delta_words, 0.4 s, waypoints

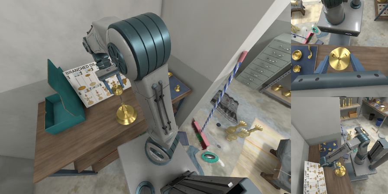R -157 390 363, 32 87 -38, -77 1 -64, 59. Base. Head -25 52. Camera 679, 0 79 62, 100 0 0

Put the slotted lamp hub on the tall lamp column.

R right 7 down 4 near 9 tipaway 0 close 10 B500500500
